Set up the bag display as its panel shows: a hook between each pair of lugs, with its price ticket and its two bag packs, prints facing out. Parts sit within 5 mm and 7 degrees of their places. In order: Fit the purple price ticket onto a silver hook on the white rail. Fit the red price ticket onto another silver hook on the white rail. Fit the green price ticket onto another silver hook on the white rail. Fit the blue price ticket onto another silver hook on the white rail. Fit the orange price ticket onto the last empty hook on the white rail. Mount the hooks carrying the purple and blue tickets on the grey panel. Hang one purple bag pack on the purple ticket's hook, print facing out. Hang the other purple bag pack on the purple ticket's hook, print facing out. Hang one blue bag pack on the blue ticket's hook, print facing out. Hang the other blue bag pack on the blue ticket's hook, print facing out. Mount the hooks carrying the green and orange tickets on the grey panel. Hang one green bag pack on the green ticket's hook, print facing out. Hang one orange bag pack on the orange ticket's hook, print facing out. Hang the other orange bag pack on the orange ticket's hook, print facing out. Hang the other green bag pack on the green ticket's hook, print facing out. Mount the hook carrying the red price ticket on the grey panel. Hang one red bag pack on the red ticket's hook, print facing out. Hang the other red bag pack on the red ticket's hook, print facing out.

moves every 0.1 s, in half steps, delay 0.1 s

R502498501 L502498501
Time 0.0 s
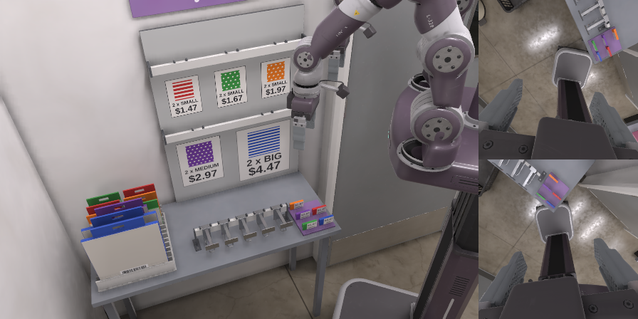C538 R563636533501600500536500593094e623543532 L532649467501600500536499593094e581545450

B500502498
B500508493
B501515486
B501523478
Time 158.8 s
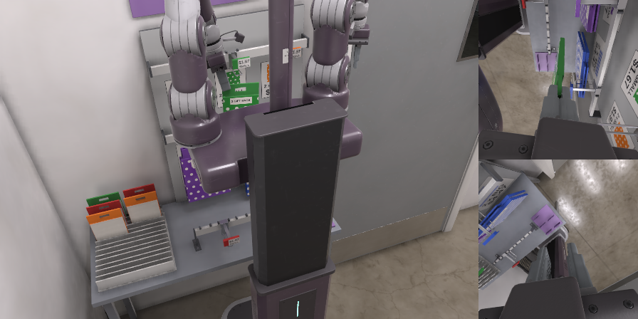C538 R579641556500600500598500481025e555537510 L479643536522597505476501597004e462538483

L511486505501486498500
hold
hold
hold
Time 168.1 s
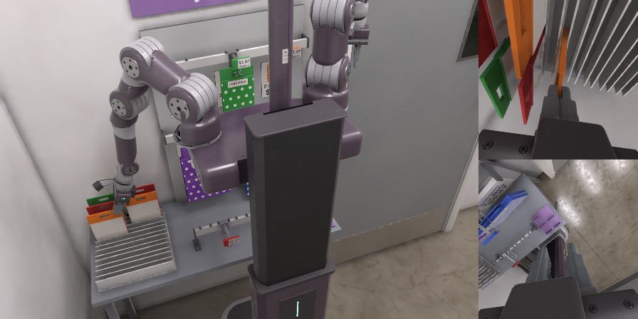C538 R578641556500600500598500481025e555537510 L370748503462592498531510405004e411628494

L502448494
L506428493
L514418494500494500500
L522416496500486500500
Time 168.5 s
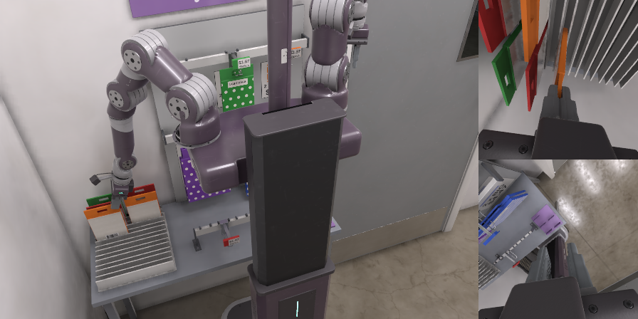C538 R578641556500600500598500481025e555537510 L370739502462593498530511405004e412620493

L539414503498476499500
L554412509498466499500
L566414515501456498500
L576418518501450498500
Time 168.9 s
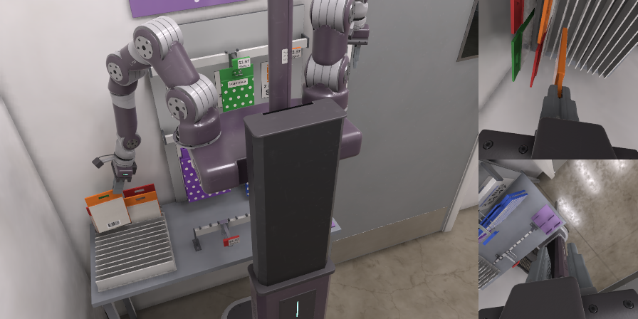C538 R578641556500600500598500481025e555537510 L379719503463592490549510413004e418596499

L580424519499448498500
L582426520499446498500
L584426520501442496500
L586426521501442496500
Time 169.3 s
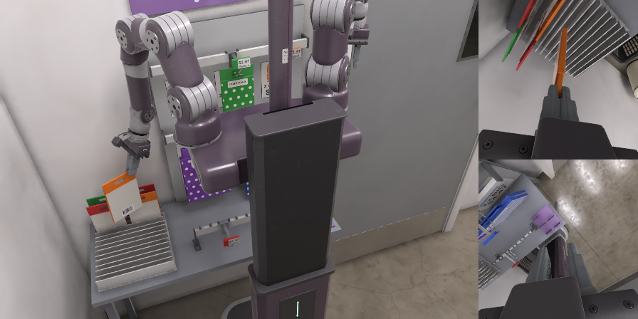C538 R578641556500600500598500481025e555537510 L396702508470593478577510437004e426580508

L586426519501442496500
L586426519501442496500
L586426519502442494500
L586426521504444495500
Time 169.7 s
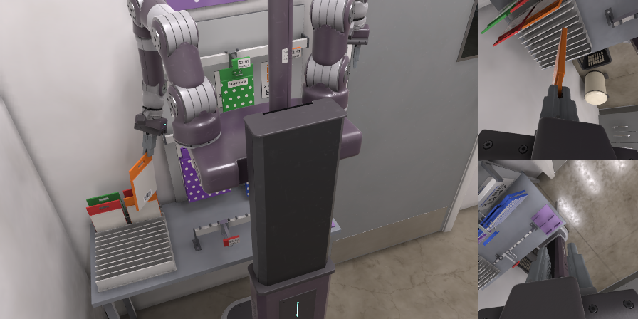C538 R578641556500600500598500481025e555537510 L413687512482593469596510474004e436565511

L586426521503446497500
L588424520503446497500
L588426520504446495500
L588426520504446495500
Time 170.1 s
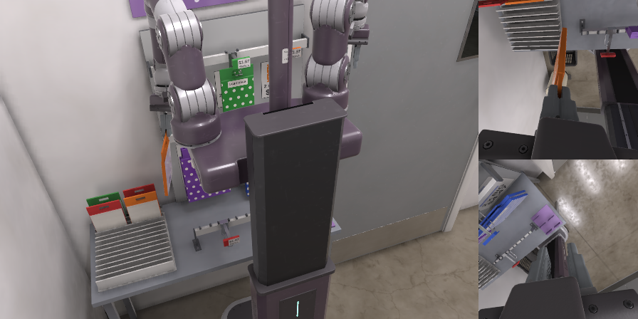C538 R578641556500600500598500481025e555537510 L431671516496594467599509513004e446554504

L590428520504446495500
L592432521504446495500
L596434522502446494500
L597436524502446494500e530470463
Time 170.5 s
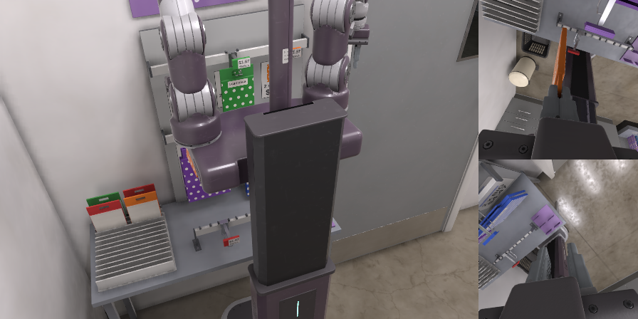C538 R578641556500600500598500481025e555537510 L447659520508595470589507545004e453548497

Re501498504 L599442525504446493500e526468468
Re501502502 L601448524504444493500e524472469
L603454524504444493500
L605458527504444493500
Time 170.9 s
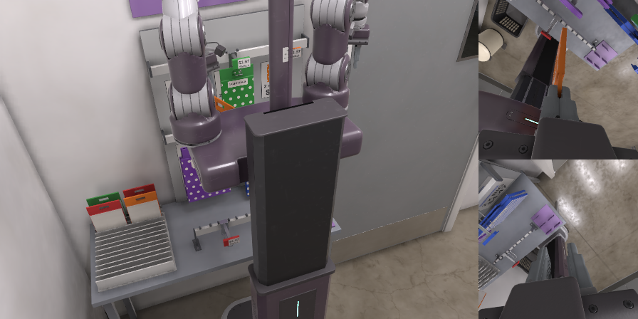C538 R578641556500600500598500481025e556537510 L468647525521595478565503576004e459542490

L607464532504444493500
L608472536502444492500
L607478540502444492500
L605486546502446492500
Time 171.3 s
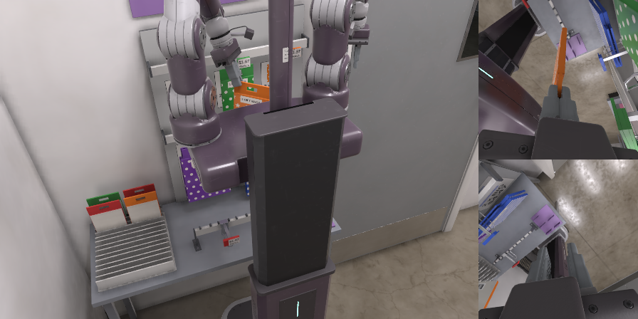C538 R578641556500600500598500481025e555537510 L493639532530595492526500597004e465540485

L603494553502446492500
L598500558500446492500
L588504557500450492500
L574508553500458492500
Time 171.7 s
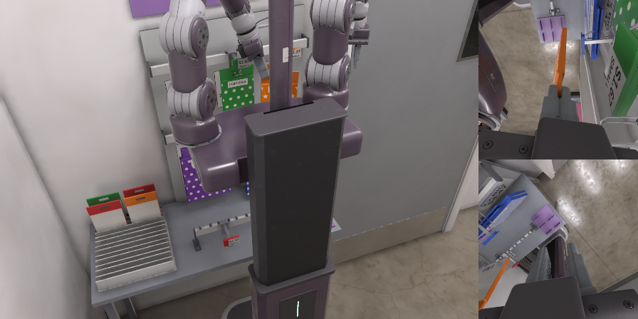C538 R579641556500600500598500481025e555537510 L514639543534594505488500599004e472542492

L555506541502468494500
L532504526501480496500
L514500510501490498500
hold
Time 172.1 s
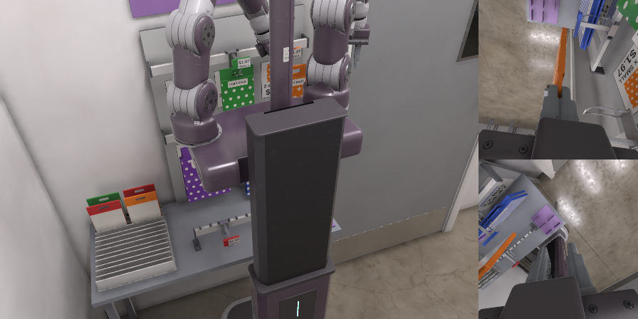C538 R579641556500600500598500481025e555537510 L524640551535593512468500595004e476544496

L499498498
hold
hold
hold
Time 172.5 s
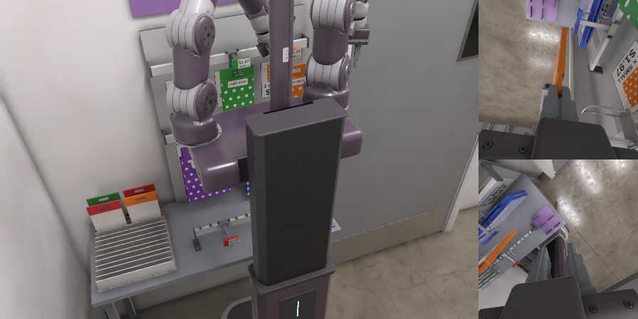C538 R578641556500600500598500481025e555537510 L524640551535593512468500595004e476545496

hold
L497498497
hold
hold
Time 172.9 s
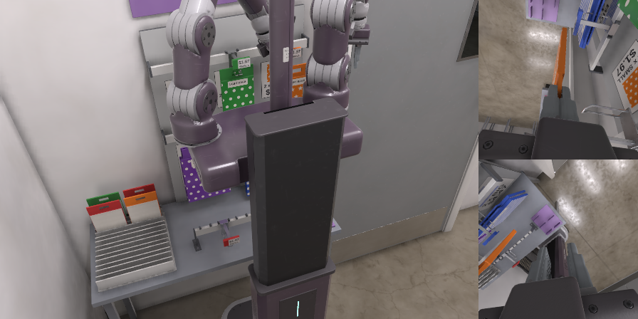C538 R579641556500600500598500481025e555537510 L524640551535593512468500595004e476544496

hold
hold
L493498508
L489500522
L483500537502498499500
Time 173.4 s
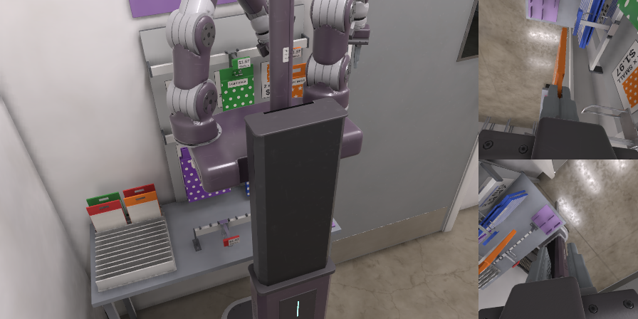C538 R579641556500600500598500481025e555537510 L524640552535593512468500595004e476545498

L481502544
L480502546
L481504544502500501500
L481504544
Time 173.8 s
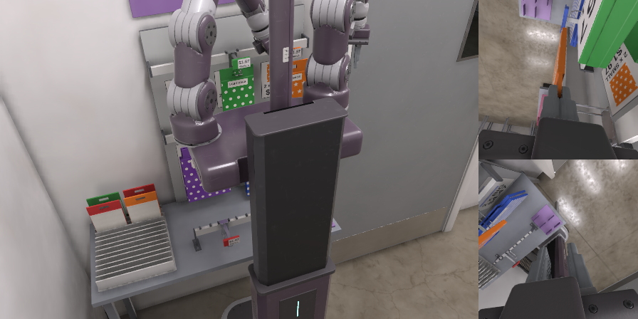C538 R579641556500600500598500481025e555537510 L521641561535593512467500594004e476547502

L484504541
L484502539
L484500535
L487504523
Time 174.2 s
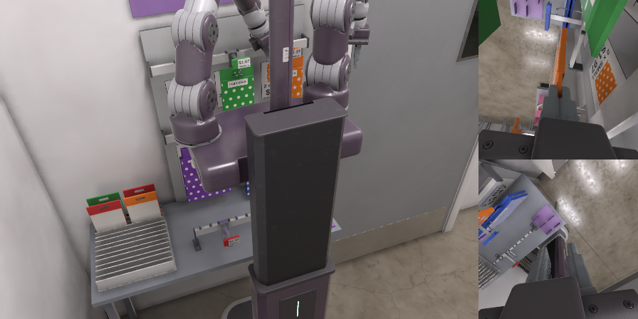C538 R579641556500600500598500481025e555537510 L517642571535593513467499594004e476551510

L493506510
L498506499
hold
L499500496
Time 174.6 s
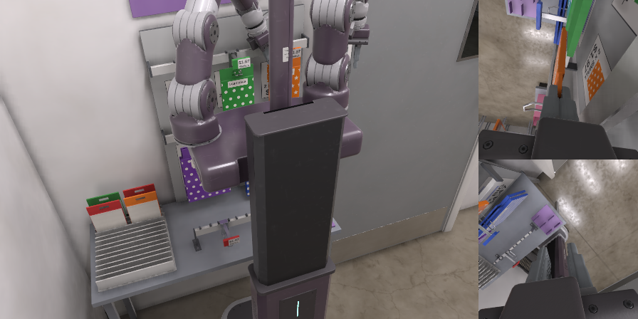C538 R578641556500600500598500481025e555537510 L516643574536592514467499594004e476552511

hold
L499500498500500500510
L499500498500500500506
hold
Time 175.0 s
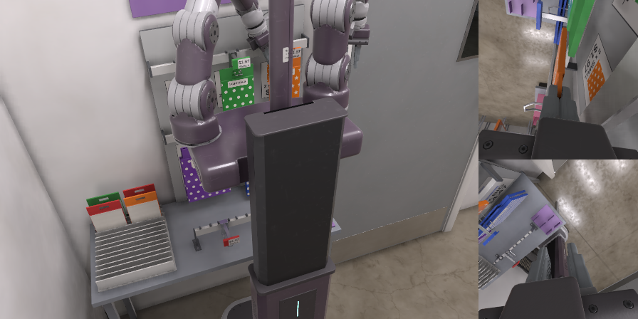C538 R579641556500600500598500481025e555537510 L516643574535593513467499594015e476552511

hold
L497496497
L493486494
L490474493
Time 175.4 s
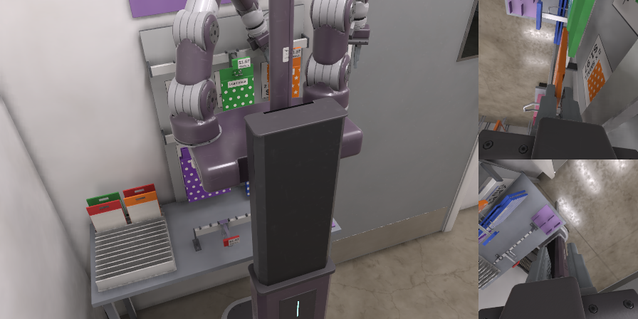C538 R579641556500600500598500481025e555537510 L517643574535593513467499594010e476552512

L485466487
L483466478
L488474461
L492486443
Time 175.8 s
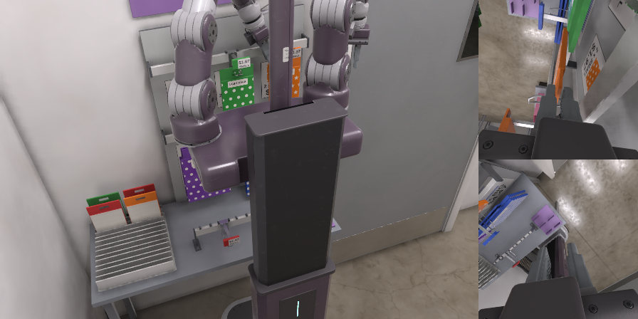C538 R578641556500600500598500481025e555537510 L514637571536592514467499594010e473548505

L492494421
L491494402
L491494389
L489496388500502500516
